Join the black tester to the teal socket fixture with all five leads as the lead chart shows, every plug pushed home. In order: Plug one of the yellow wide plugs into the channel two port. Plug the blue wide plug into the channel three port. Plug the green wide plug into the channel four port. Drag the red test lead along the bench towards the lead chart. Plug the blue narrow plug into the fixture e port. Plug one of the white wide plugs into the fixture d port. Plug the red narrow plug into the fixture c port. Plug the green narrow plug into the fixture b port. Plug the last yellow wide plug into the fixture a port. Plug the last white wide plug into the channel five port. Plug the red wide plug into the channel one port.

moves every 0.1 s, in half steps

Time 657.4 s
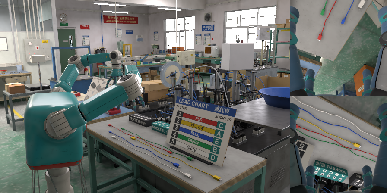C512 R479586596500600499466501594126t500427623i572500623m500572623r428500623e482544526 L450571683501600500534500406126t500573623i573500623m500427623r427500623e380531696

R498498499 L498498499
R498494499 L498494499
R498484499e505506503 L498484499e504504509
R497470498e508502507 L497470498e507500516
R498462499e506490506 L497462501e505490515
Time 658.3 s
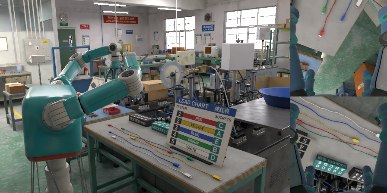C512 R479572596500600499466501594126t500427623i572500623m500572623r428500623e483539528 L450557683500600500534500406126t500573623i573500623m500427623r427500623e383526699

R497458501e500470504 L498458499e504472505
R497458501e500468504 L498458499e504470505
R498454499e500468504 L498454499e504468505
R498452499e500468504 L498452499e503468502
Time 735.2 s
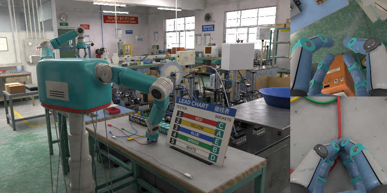C512 R506651635496573568574548453000t500497625i506500625m500507620r494500620e519554558 L372526770501600500585499447024t500519623i519500623m500481623r481500623e312505746

R505500464500496500500e466508454
R504500461500494500500
R504500461500494500500
R507502458498494499500
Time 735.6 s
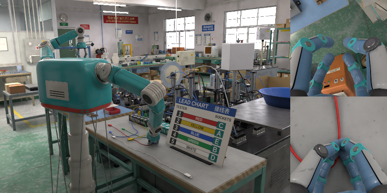C512 R507651628493573568576548456000t500497625i506500625m500506620r494500620e509557546 L372526770501600500585499447024t500519623i519500623m500481623r481500623e312505746

R508502454498496499500
R507500458500496500500
R504500474
hold
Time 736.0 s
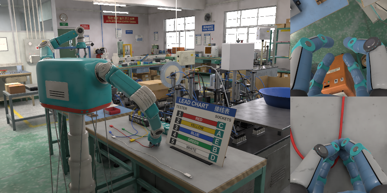C512 R508651621491573568577548458000t500497624i506500625m500506620r494500620e497561537 L372526770501600500585499447024t500519623i519500623m500481623r481500623e312505746

hold
hold
Rt500530475i461500462m500470473r529500474
Rt500521483i471500474m500478482r521500483
Rt500500496i493500491m500496496r503500497
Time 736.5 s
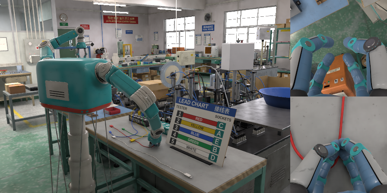C512 R508651621491573568577548458000t500497624i506500625m500507620r494500620e497561537 L372526770501600500585499447024t500519623i519500623m500481623r481500623e312505746

Rt500487499i511500497m500510502r489500503
Rt500484500i512500498m500513503r487500503
R500502497t500484501m500515504r485500505
Rt500493500i507500501m500515504r485500505
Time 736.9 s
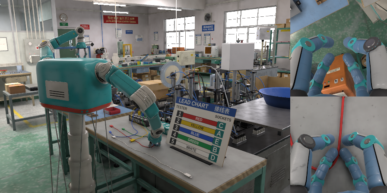C512 R508651622491573568577548458017t500481623i517500622m500512620r489500620e497560537 L372526770501600500585499447024t500519623i519500623m500481623r481500623e312505746

Rm500515505r484500505
Rm500516505r483500505
Rm500516505r482500505
Rm500517505r481500505
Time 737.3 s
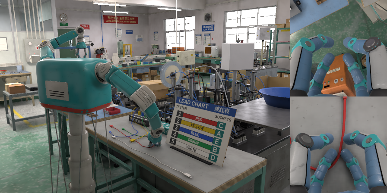C512 R508650622491573568577548458020t500481623i518500623m500514620r486500620e497560537 L372526770501600500585499447024t500519623i519500623m500481623r481500623e312505746

Rm500518506r481500506
R498502496m500518506r480500506
R498474496m500519506r480500506
R496446505499498502500r481500506
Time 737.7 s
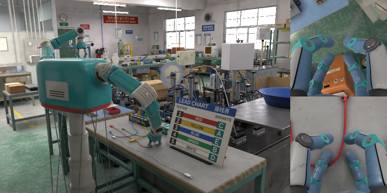C512 R508647621491573567577548458034t500481623i519500623m500529626r471500625e498557537 L372526770501600500585499447024t500519623i519500623m500481623r481500623e312505746

R481436537500490500500m500503501r495500502
R467446559503486500500m500491498r509500498
R474466554502488501500m500488497r513500497
R483484538502490501500m500490497r512500497
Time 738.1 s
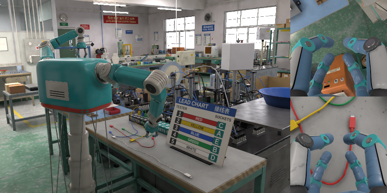C512 R503637631485573567580548465029t500481623i519500623m500523624r476500625e512544547 L372526771501600500585499447024t500519623i519500623m500481623r481500623e312505746

R485492529502492501500e543480554 Le502500501
R485492527500494500500e545476561 Le500500500
R490490526500494500500e533482550 Le500500500
R488492526500494500500m500499500e524494537 Le500500500
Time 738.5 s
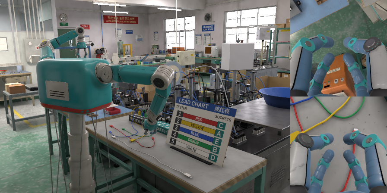C512 R500636637482573566582549469026t500481623i519500623m500520623r481500623e520539558 L372526771501600500585499447024t500519623i519500623m500481623r481500623e312505746

R486494525500494500500e519498536
R485492535500492500500
R485490548500492500500
R484488555500490500500
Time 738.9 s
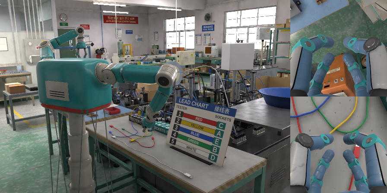C512 R497635646478573565583549473025t500481623i519500623m500519623r481500623e526539568 L372526770501600500585499447024t500519623i519500623m500481623r481500623e312505746

R481488558502488501500
R473488567502488501500
R468486576500488500500
R457484582501486498500
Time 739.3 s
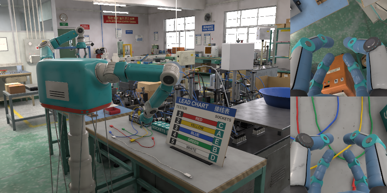C512 R491632661472572563585549482025t500481623i519500623m500519623r481500623e531539584 L372526770501600500585499447024t500519623i519500623m500481623r481500623e312505746

R444484586501484498500
R435484584500484500500
R430484580500486500500
R420484574502486501500
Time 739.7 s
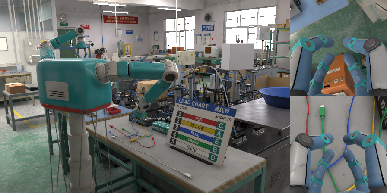C512 R476630680465572560587549492025t500481623i519500623m500519623r481500623e533539610 L372526770501600500585499447024t500519623i519500623m500481623r481500623e312505746

R414484565502486501500
R409484556502486501500
R404484546502486501500
R403492532500486500500
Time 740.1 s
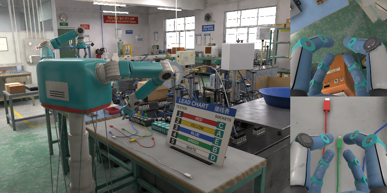C512 R456627691458571556587550502025t500481623i519500623m500519623r481500623e527540634 L372526771501600500585499447024t500519623i519500623m500481623r481500623e312505746

R405502521500488500500e460524576
R415514506
R425526488502496501500
R437532477
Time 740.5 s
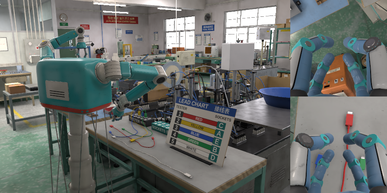C512 R438632691455571554586550507025t500481623i519500623m500519623r481500623e519548648 L372526771501600500585499447024t500519623i519500623m500481623r481500623e312505746

R444536473
R448538471
R450538469
R465524480
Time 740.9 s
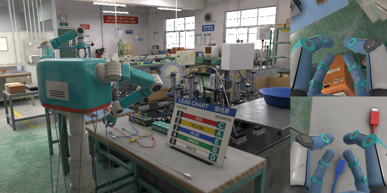C512 R427640685454571554586550507025t500481623i519500623m500519623r481500623e513561650 L372526771501600500585499447024t500519623i519500623m500481623r481500623e312505746

R485508490
hold
hold
hold
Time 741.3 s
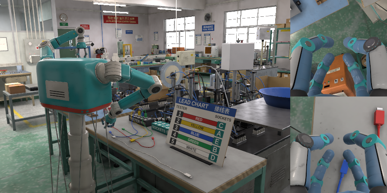C512 R426641685454571554586550507025t500481623i519500623m500519623r481500623e511563651 L372526771501600500585499447024t500519623i519500623m500481623r481500623e312505746

B500500493
B500500478
L501498498 B500500460
B500499448
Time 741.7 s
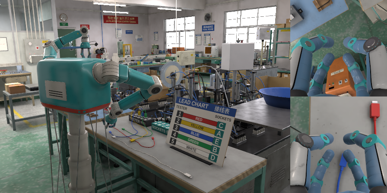C512 R430640682459571558587550500025t500481623i519500623m500519623r481500623e512563644 L383526772501600500580499441024t500519623i519500623m500481623r481500623e319505751

L503498500 B500497443
R502498501 B500496447
B500494460
B500492478
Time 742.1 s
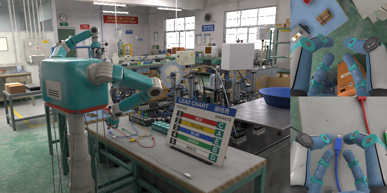C512 R436640678467571563586550488025t500481623i519500623m500519623r481500623e511563627 L401526773501600500571499430024t500519623i519500623m500481623r481500623e336505762

hold
L494498499
R496496498 L493496496
hold
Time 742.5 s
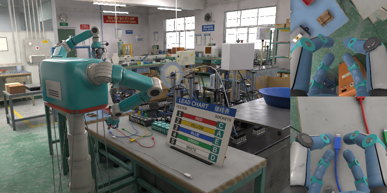C512 R436640678468571563586550487025t500481623i519500623m500519623r481500623e511563625 L402526773501600500571499430024t500519623i519500623m500481623r481500623e338505763

hold
hold
hold
R498500499 B500500500
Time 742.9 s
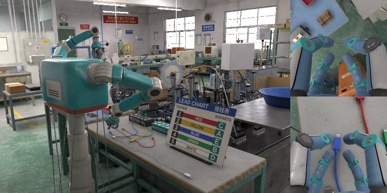C512 R436640678468571563586550488025t500481623i519500623m500519623r481500623e511563625 L402526773501600500571499430024t500519623i519500623m500481623r481500623e338505763

R496516495
R493532492
R490534493
R494526494
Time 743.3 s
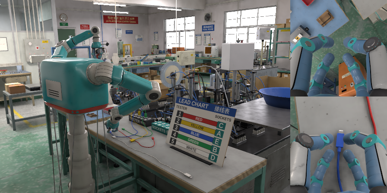C512 R434647677468571563586550488025t500481623i519500623m500519623r481500623e509568624 L402526773501600500571499430024t500519623i519500623m500481623r481500623e338505763

R497520496
R498516499
R498512499
R501510498
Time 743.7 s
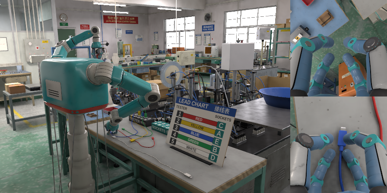C512 R434650676467570563585550488022t500481623i519500623m500516622r484500622e508571623 L402526773501600500571499430024t500519623i519500623m500481623r481500623e338505763

Rr497500501
Rm500504502r495500502
Rm500505502r494500502
Rm500506502r493500502
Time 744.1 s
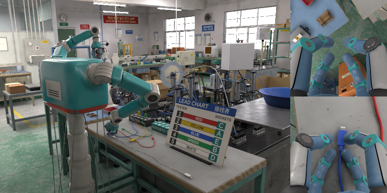C512 R434650676467570563585550488021t500481623i519500623m500515621r485500621e508571623 L402526773501600500571499430024t500519623i519500623m500481623r481500623e338505763

R500506500t500504500i496500500m500501502r499500502
R502508501t500505500m500499502r501500502
R503510499i495500500
Rt500505500i495500500m500499502r501500502
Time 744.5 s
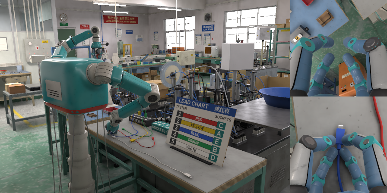C512 R434651676467570563586550488012t500485623i515500623m500511621r490500621e508572623 L402526773501600500571499430024t500519623i519500623m500481623r481500623e338505763

R500508500t500505500i495500500m500499502r501500502
R502510501t500505500i495500500m500499502r501500502
R502510501t500505500i495500500m500504502r497500502
Rt500505500i495500500
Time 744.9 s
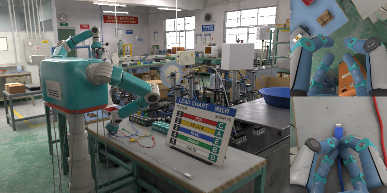C512 R434651676467570563585550488004t500491623i510500623m500509622r492500622e508572623 L402526773501600500571499430024t500519623i519500623m500481623r481500623e338505763

Rt500505500i495500500r496500501
Rt500505500i494500500
Rt500506499i498500499r496500502
Rt500507499
hold
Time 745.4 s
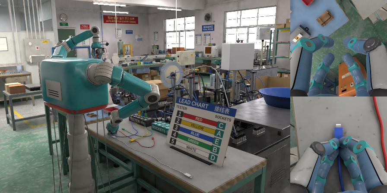C512 R434651677467570563585551488002t500494625i509500624m500509621r491500621e508572623 L402526773501600500571499430024t500519623i519500623m500481623r481500623e338505763

Rt500509495i486500494m500495498r505500498
Rt500509494m500494497r506500497
Ri486500494
R502504501
R501498498
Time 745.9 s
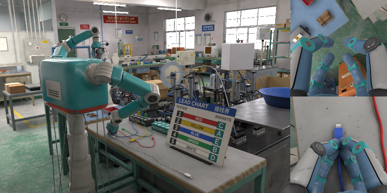C512 R434651677467570563585551488001t500494624i508500625m500509621r491500621e508572623 L402526773501600500571499430024t500519623i519500623m500481623r481500623e338505763

R501492498
R500484500
R500476500
R500468500
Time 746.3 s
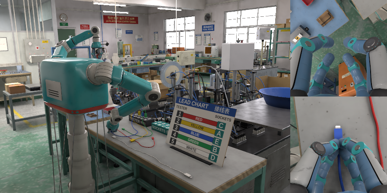C512 R435647677468571563586550487001t500495624i507500625m500509621r491500621e509570624 L402526773501600500571499430024t500519623i519500623m500481623r481500623e338505763

R498464499
R498462499
R498476499
R498490499
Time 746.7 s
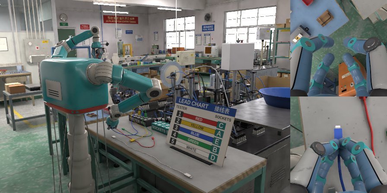C512 R434641677468571563586550487001t500495624i507500625m500509621r491500621e510565625 L402526773501600500571499430024t500519623i519500623m500481623r481500623e338505763

hold
hold
R498464499
R498436499
R500452500
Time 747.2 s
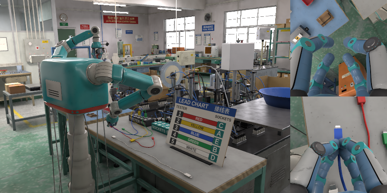C512 R434635677468571563586550487001t500495624i507500625m500509621r491500621e512559627 L402526773501600500571499430024t500519623i519500623m500481623r481500623e338505763

hold
hold
hold
hold
B500500501
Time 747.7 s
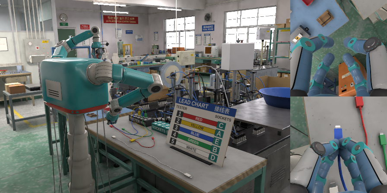C512 R435633677468571563586550487001t500495624i507500625m500509621r491500621e512558627 L402526773501600500571499430024t500519623i519500623m500481623r481500623e338505763

B500500511
B500500528
B500500543
L494498499 B500502547
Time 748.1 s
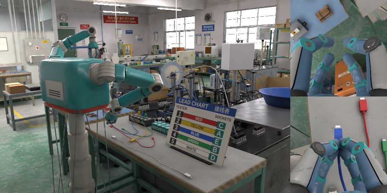C512 R432633679463571560586550494001t500495624i507500625m500509621r491500621e513558635 L392526773501600500576499435024t500519623i519500623m500481623r481500623e329505758

L497498501 B500504539
R500498500 B500505524
hold
L502496497
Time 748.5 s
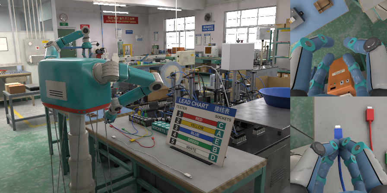C512 R429633682459571557586550500001t500495624i507500625m500509621r491500621e513558644 L383526773501600500581499441024t500519623i519500623m500481623r481500623e320505753

L499496494
hold
hold
hold
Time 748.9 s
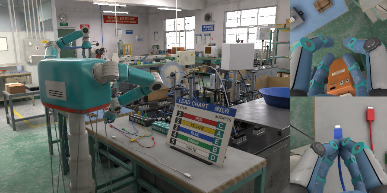C512 R429633681459571557586550500001t500495624i507500625m500509621r491500621e513558644 L382526772501600500581499441024t500519623i519500623m500481623r481500623e320505753

hold
Re498494506 B500500500
Re487476528
Re473458550
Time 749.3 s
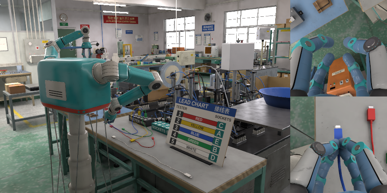C512 R429633681459571557586550500001t500495624i507500625m500509621r491500621e511555647 L382526772501600500581499441024t500519623i519500623m500481623r481500623e320505752

R497498500e464450558
Re456448559
R498496499e450448557
Re442452554
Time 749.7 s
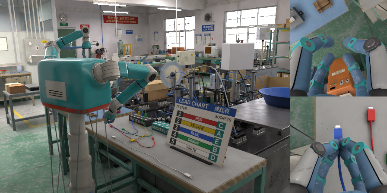C512 R429633681459571557586550500001t500495624i507500625m500509621r491500621e502544660 L382526772501600500581499441024t500519623i519500623m500481623r481500623e320505752

R504496505e441450549
R532488534494500495500e467428528
R560480560487500488500e495414504
R573476569485500486500e499414494
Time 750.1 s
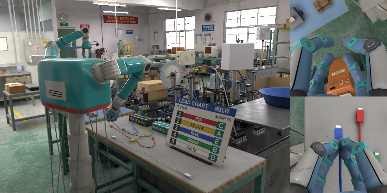C512 R436631688462575554589546498001t500495624i507500625m500509621r491500621e495530666 L382526772501600500581499441024t500519623i519500623m500481623r481500623e320505753

R574474568484500485500e492422494
R579472561482500484500e488426493
R582470551479500482500e482432494
R588466536477500478500e471428496
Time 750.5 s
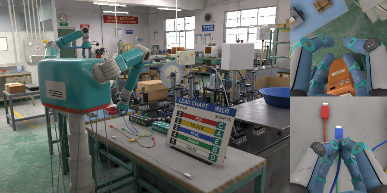C512 R454626702472586542594534492001t500495624i507500625m500509621r491500621e493513664 L382526772501600500581499441024t500519623i519500623m500481623r481500623e320505753

R581462518477500478500
R555470503484500485500
R529482494489500492500
R520486493492500494500
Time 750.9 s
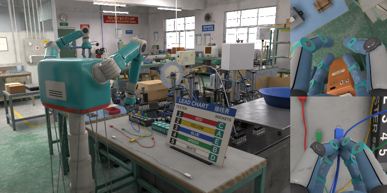C512 R467621703482594530597522488001t500495624i507500625m500509621r491500621e487502663 L382526772501600500581499441024t500519623i519500623m500481623r481500623e320505753

R518486493495500494500
R515486494495500494500
R513488492494500495500
R518486493494500495500
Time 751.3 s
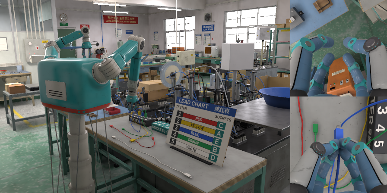C512 R471618702486596526598517487001t500495624i507500625m500509621r491500621e485499663 L382526772501600500581499441024t500519623i519500623m500481623r481500623e320505753

R519486492492500494500e506490492
R524484488492500491500
R551466475483500482500
R573450462473500475500
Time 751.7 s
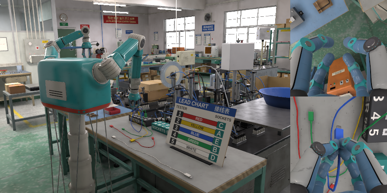C512 R478614699493598518599509487001t500495624i507500625m500509621r491500621e486495660 L382526772501600500581499441024t500519623i519500623m500481623r481500623e320505753

R575450453469500475500e519466464
R572456447469500475500e524478468
R571474438469500475500e525492476
R571492431468500476500e528508486
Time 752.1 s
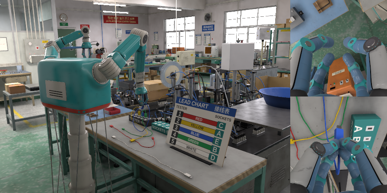C512 R495606687512599495598487487001t500495624i507500625m500509621r491500621e491490653 L382526772501600500581499441024t500519623i519500623m500481623r481500623e320505753

R570510430468500476500e532524494
R570520433468500476500t500510495i486500492m500493497r507500497e534536498
R575524436468500476500t500511494i485500491m500491496r509500496e537546500
R580524442468500476500t500509495i487500492m500493497r507500497e536554502
